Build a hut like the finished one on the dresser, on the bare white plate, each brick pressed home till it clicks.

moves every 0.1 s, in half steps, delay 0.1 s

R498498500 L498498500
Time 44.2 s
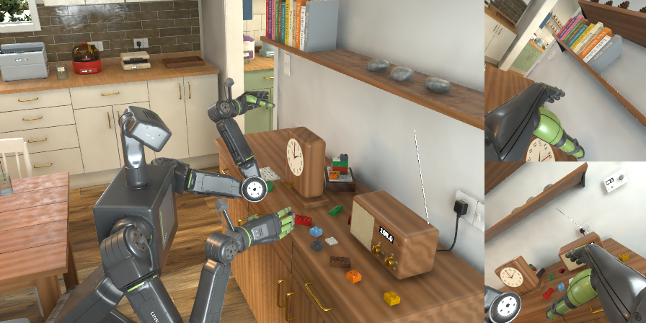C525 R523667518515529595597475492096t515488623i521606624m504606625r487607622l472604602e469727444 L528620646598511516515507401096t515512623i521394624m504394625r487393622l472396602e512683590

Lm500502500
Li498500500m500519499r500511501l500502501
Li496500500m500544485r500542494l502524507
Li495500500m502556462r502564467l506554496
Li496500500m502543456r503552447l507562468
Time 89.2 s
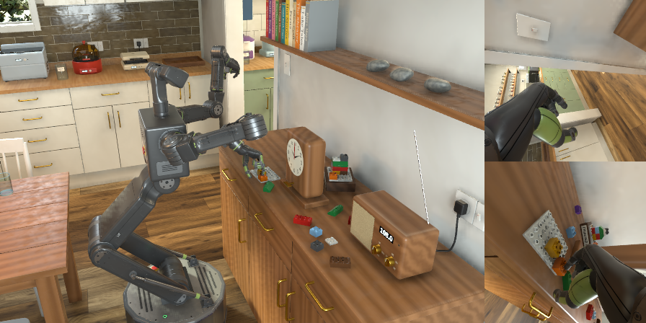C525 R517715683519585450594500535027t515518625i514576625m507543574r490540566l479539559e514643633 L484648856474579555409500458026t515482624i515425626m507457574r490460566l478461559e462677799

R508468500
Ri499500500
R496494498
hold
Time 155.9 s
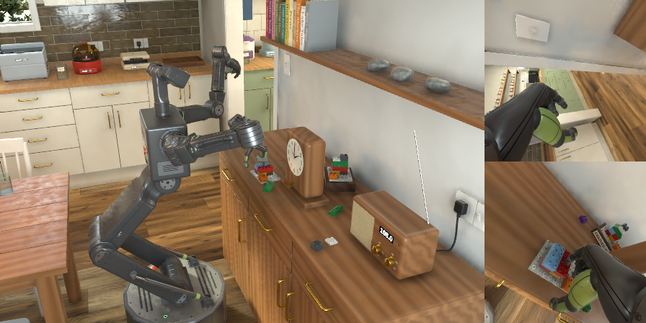C525 R517708693494599489594510534050t515502624i516590626m506544574r490541566l479539560e509643615 L484648856474579555409500458026t515482624i515425626m507457574r490460566l478461559e462677799

R496494496502498492500
R498484494503496486500i500498500
R498480496502498490500i499501500
R498484498i499503500
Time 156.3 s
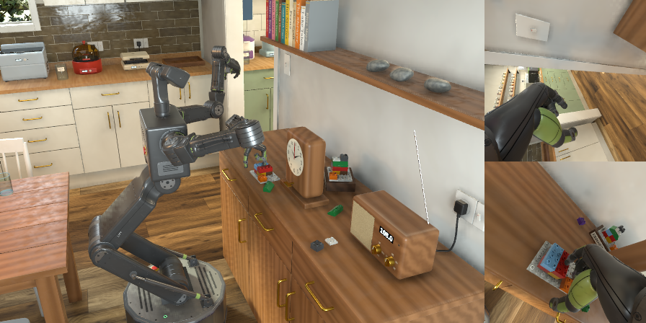C525 R517706693500599490594503535049t515502624i516588626m506544574r490541566l479539560e509641615 L484648856474579555409500458026t515482624i515425626m507457574r490460566l478461559e462677799

hold
hold
hold
hold
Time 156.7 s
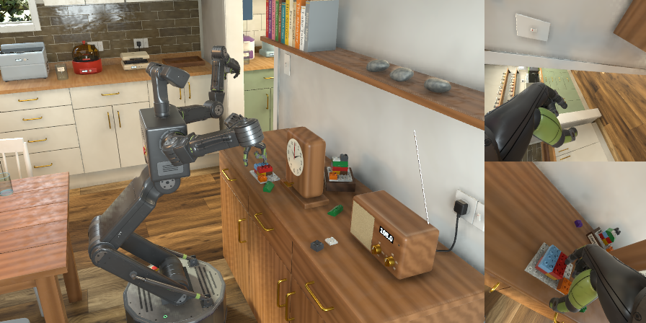C525 R516705693501599490594503535050t515502624i515590626m506544574r490541566l479539560e509641615 L484648856474579555409500458026t515482624i515425626m507457574r490460566l478461559e462677799

R502488492500492498500t500495500i500506499
R505482486498484496500
R509488474496476496500
R515500465494470496500
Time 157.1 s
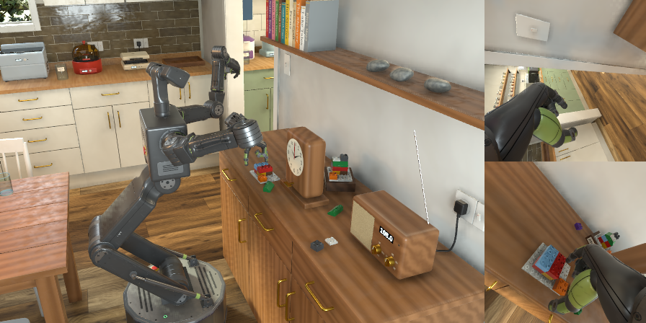C525 R518703690504599488589502545057t515498624i515596625m506544574r490541566l479539560e506642609 L484648856474579555409500458026t515482624i515425626m507457574r490460566l478461559e462677799

R518506459494466494500
R518510457494464492500
R516508457494466492500e468524441
R516504459494466492500e464518445
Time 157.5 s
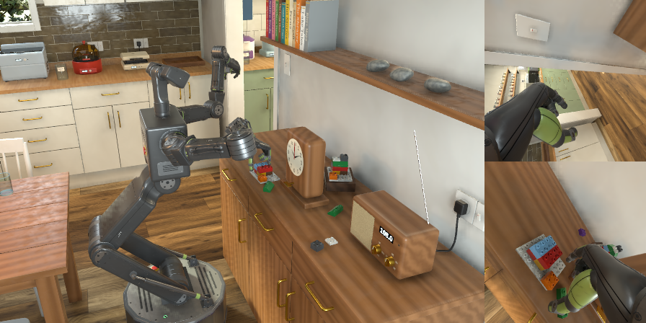C525 R523705681513598485575501567058t515497624i515596625m506544574r490541566l479539560e500648595 L484648856474579555409500458026t515482624i515425626m507457574r490460566l478461559e462677799

R514502461494466490500e462522444
R514502459494466490500
R514502461496466492500
R513502463496466492500
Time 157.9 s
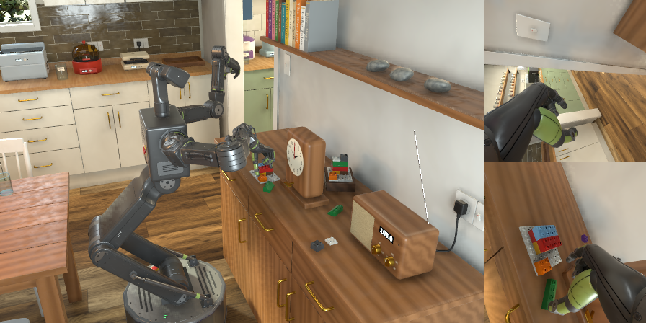C525 R527706673523596485555500584058t515497624i515596625m506544574r490541566l479539560e491653583 L484648856474579555409500458026t515482624i515425626m507457574r490460566l478461559e462677799

R511504468496470492500
R509510472496474492500
R505518480498480494500
R502522488498486496500
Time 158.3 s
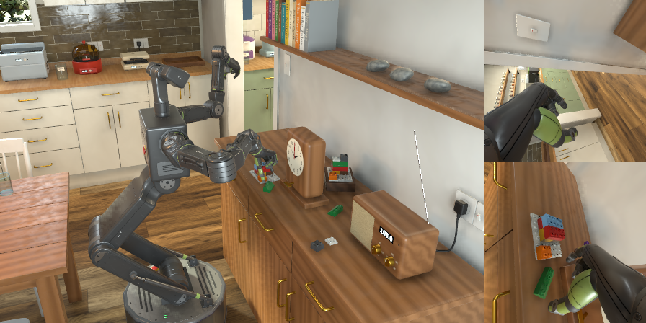C525 R529708667531594488537500593058t515497624i515596625m506544574r490541566l479539560e485659577 L484648856474579555409500458026t515482624i515425626m507457574r490460566l478461559e462677799

R500514494
hold
hold
hold
hold
